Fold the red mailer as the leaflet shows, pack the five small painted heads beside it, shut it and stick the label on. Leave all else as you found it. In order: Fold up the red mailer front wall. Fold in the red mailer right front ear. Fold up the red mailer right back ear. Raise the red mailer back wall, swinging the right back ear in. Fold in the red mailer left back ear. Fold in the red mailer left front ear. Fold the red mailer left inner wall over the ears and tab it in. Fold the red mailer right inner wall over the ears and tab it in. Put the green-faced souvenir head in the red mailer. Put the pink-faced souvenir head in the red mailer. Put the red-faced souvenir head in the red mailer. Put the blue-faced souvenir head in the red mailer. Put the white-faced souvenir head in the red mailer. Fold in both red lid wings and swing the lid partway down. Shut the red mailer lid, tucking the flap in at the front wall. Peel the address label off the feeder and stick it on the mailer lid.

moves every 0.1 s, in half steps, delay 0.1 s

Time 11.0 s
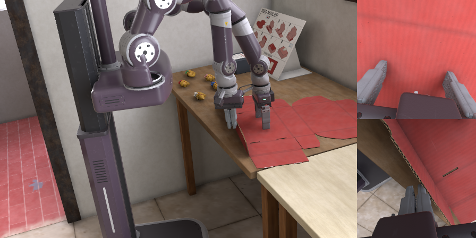C526 R532668584505600502597495476007e517542578 L561684615501600500507500400094e527567626

R552514499497468507500
R550522498499466504500
R544526498497466501500
R527518498498480499500
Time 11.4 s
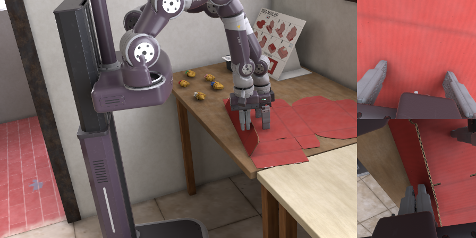C526 R543672584499600500600501502007e524547577 L561684615500600500507500400094e527567626

R510506497501494498500
hold
hold
hold
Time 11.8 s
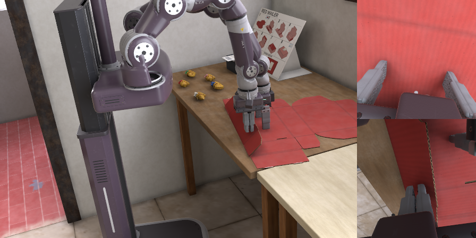C526 R545673584499600500600501508006e526550577 L561684615501600500508500400094e527567626

hold
R471484491499500497500
R439470480499498497500
R428476465500496500500
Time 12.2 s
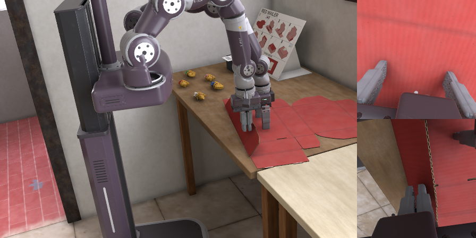C526 R541671583500600500600500509007e524548577 L561684615500600500508500400094e527566626

R434490450
R452506436
R471518426
R501520434
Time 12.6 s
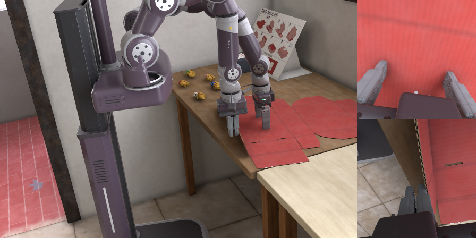C526 R530670570500600500599500510007e521543570 L561684615500600500508500400094e527567626

R531514450
R556494479
R565478509
R562476533
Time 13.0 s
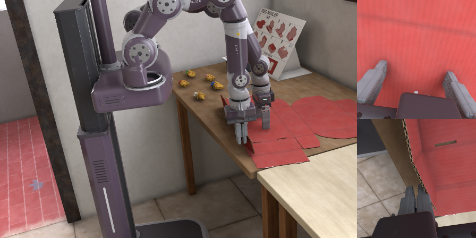C526 R538672562500600500599500510007e526546561 L561684615500600500508500400094e527566626

R551476550
R532482565503500499500
R517488571507500498500
R498496570506500496500
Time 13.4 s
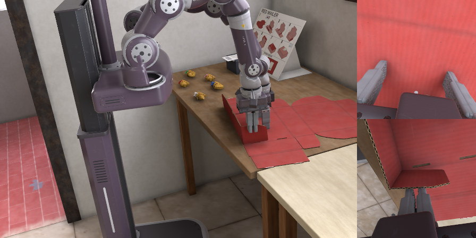C526 R547667574500600501600500510008e525544568 L561684615500600500508500400094e527566626

R482504566504500495500
R470510553500500496500
R464512537498500495500
R463514528
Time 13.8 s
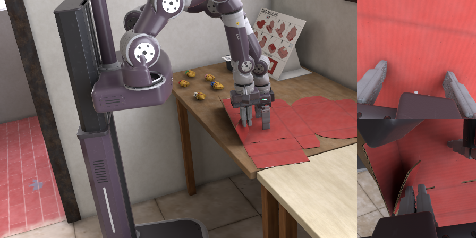C526 R544668586503600502599497510007e523545578 L561684615500600500508500400094e527566626

R468512522
R480508512
Re464510492
Re466508489
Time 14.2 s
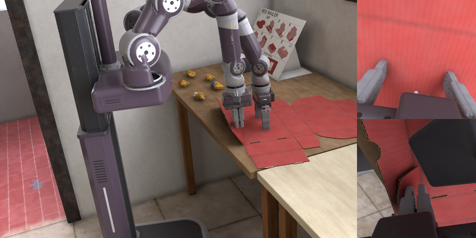C526 R537671591504600502599496510007e521546583 L561684615500600500508500400094e527566626

hold
hold
Re466508489
R497498501
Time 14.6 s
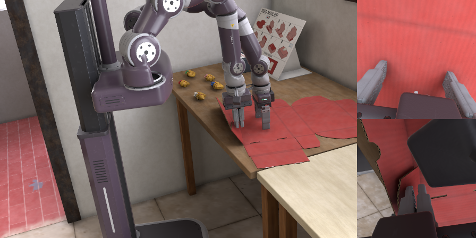C526 R537671591504600502599496510007e521546583 L561684615500600500508500400094e527566626

hold
R497498501
hold
hold
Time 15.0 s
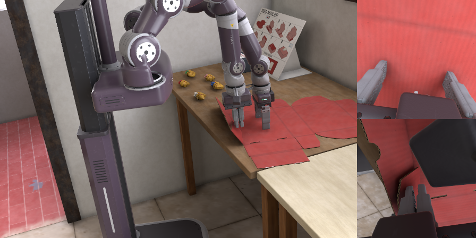C526 R537671591504600502599496510007e521546583 L561684615500600500508500400094e527566626

R510466491501500503500
R515436478500500504500
R498442461500500504500
R479460449498500506500
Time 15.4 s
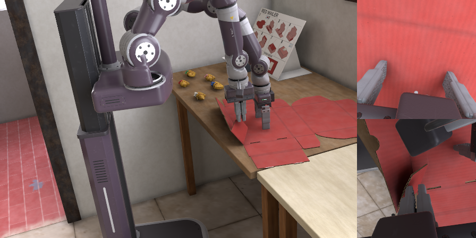C526 R539662587502600503599497510007e519540579 L561684615500600500508500400094e527566626

R474482447496498505500
R482498452
R510508474497500501500
R536516495
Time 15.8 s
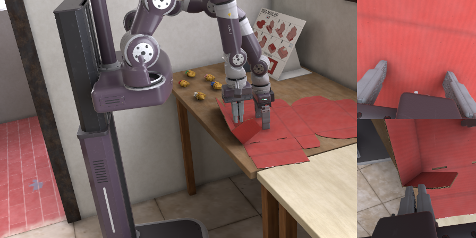C526 R536660577500600502599500511007e518535571 L561684615500600500508500400094e527567626

R548518504
R546518503
R546506499500506500500
R550490492500512500500
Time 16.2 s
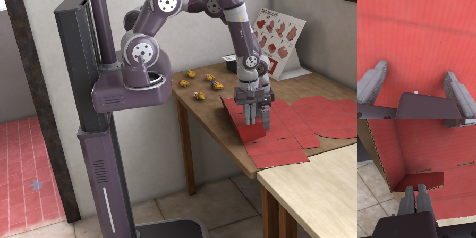C526 R546663577499600501599501510007e523540571 L561684615500600500508500400094e527566626

R565488478500520500500
R573496467500528500500
R578508460498532499500
R580520454498534499500
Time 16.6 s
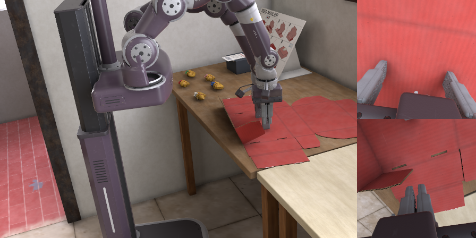C526 R562661572499600501600501493007e527543566 L561684615500600500508500400094e527566626

R581524453499536497500
R583524453499536497500
R581524453498536499500
R579524454498536499500
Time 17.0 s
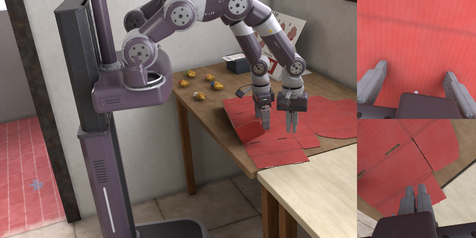C526 R580667561499600501594502466007e535555559 L561684615500600500508500400094e527566626

R567532462499532497500
R550544471499526497500
R531556482499520497500
R511560494499516497500
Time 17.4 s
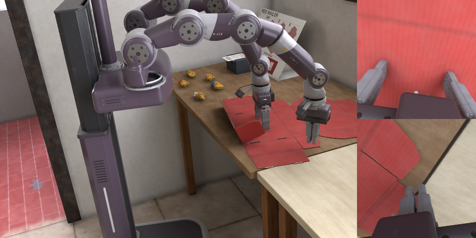C526 R594675553498600501584502446007e540572554 L561684615500600500508500400094e527566626

R502546501
R499526502
R499516502
R497514501
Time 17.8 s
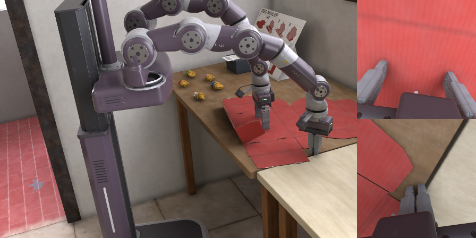C526 R594683553499600501581501441007e541583553 L561684615500600500508500400094e527566626

hold
hold
hold
R498510506
R496506509
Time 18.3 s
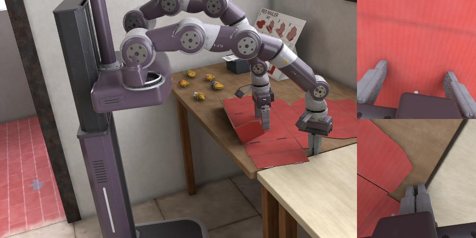C526 R595684553500600500581500441007e541583553 L561684615500600500508500400094e527567626

R496506516
R496506520
R496506520
R497506518
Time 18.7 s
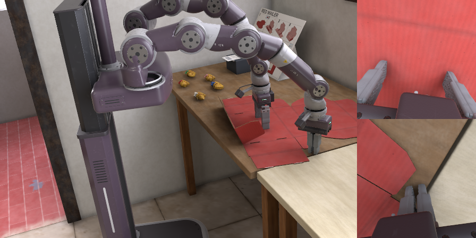C526 R594684555500600500581500441008e541583554 L561684615500600500508500400094e527567626

R496508516
R495508513
R495508513
hold
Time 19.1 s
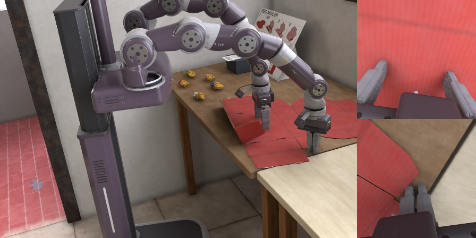C526 R594684556500600500581500441008e541583555 L561684615500600500508500400094e527567626

hold
R496506511
R496502511
R497498514
R497490514
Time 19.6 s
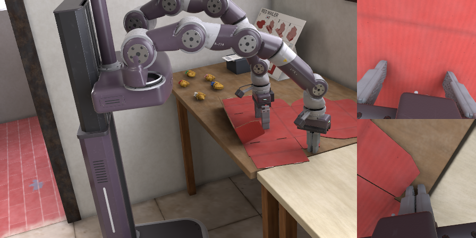C526 R594684556500600500581500441006e541582556 L561684615500600500508500400094e527566626

R494480515
R494472515
R493468517
R494468521504498501500
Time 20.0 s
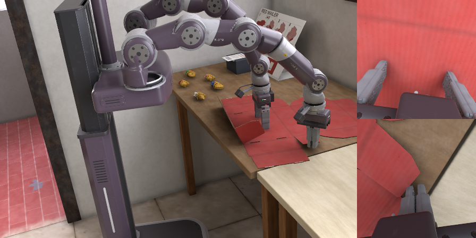C526 R594679558500600500581500441006e541578557 L561684615500600500508500400093e527566626

R494468526508494501500
R495470528514488503500
R496472533518484503500
R495474539521480502500
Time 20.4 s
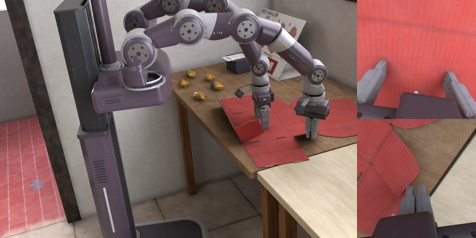C526 R594672562499600506585504447006e540572557 L561684615500600500508500400094e527566626

R496480543522480500500
R495488550520480499500
R498490555508474497500
R495494561496468494500
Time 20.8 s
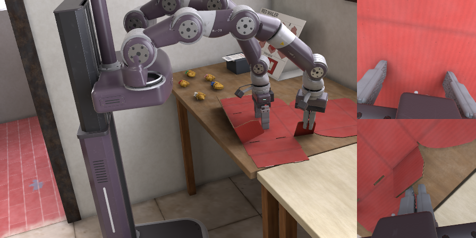C526 R594667571498598519592510462007e540570557 L561684615500600500508500400094e527566626

R495502561488466493500
R499508558485466494500
R499516556484466496500
R499524551486466497500
